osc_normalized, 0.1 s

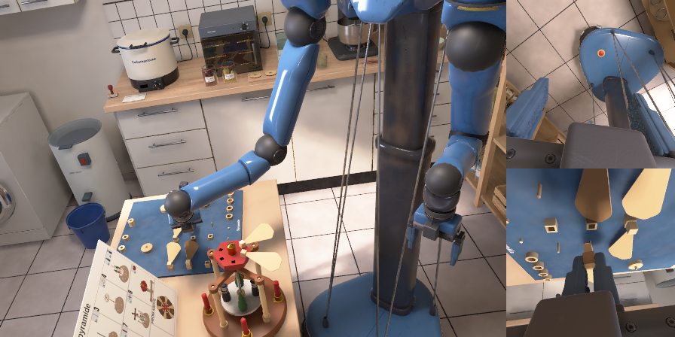R 458 -449 103, -34 -43 -84, 78 -62 0, 12. L 220 235 175, 0 0 -100, 0 -100 0, 94. Base. Camera 1005 470 1008, -56 -60 -57, -65 75 -14

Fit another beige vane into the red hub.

[0.022, 0.053, 0.062, -0.003, 0.005, 0.104, 1.00, 0.000, 0.000, 0.000, 0.000, 0.000, 0.000, -1.00, 0.000, 0.000, 0.000]
